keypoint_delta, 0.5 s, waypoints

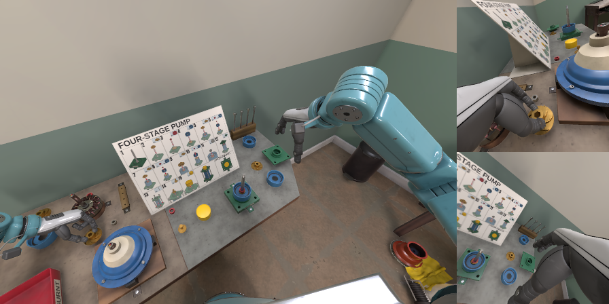R 167 331 356, 0 100 0, -20 0 98, 96, tips 15 -12 123, 21 106 124, 4 106 125. L -476 620 213, 30 94 -16, -47 0 -88, 9, tips 16 -29 124, 15 -62 125, 7 -44 66. Base. Camera 665, 0 72 70, 100 0 0

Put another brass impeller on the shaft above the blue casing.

R500500500 L554413541508500510498500495t501487497i502513497m500499497 B500500500
